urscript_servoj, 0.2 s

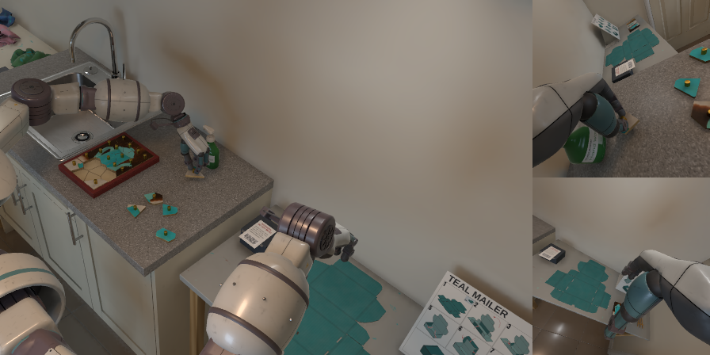R joints 29 106 17 100 101 -73 15, 606 -572 1355, 0 0 -100, 100 0 0, 119, tips 21 -14 152, 30 130 154, 6 130 155. L joints 113 39 -100 67 125 -57 -58, 871 191 978, 0 0 -100, -28 96 0, 0, tips 21 -42 153, 25 -71 155, 9 -55 86. Torso joints 477. Base. Camera -72 -968 2286, 57 49 -66, 71 -70 10
servoj([0.5006, 1.8428, 0.3043, 1.7500, 1.7605, -1.2765, 0.2648]) # right
rq_move(0) # right
set_thumb([0.021, -0.014, 0.152]) # right
set_index([0.030, 0.130, 0.154]) # right
set_middle([0.006, 0.130, 0.155]) # right
servoj([1.9670, 0.6721, -1.7425, 1.1660, 2.1763, -0.9947, -1.0074]) # left
rq_move(255) # left
set_thumb([0.021, -0.042, 0.153]) # left
set_index([0.025, -0.071, 0.155]) # left
set_middle([0.009, -0.055, 0.086]) # left
set_torso([0.477])
set_base([0.000, 0.000, 0.0000])

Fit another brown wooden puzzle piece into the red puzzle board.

servoj([0.4978, 1.8446, 0.3044, 1.7508, 1.7608, -1.2750, 0.2660]) # right
servoj([1.9704, 0.7656, -1.7144, 1.2616, 2.1745, -1.0706, -1.0769]) # left
set_thumb([0.021, -0.046, 0.152]) # left
set_index([0.025, -0.066, 0.154]) # left
set_base([0.000, 0.000, 0.0003])
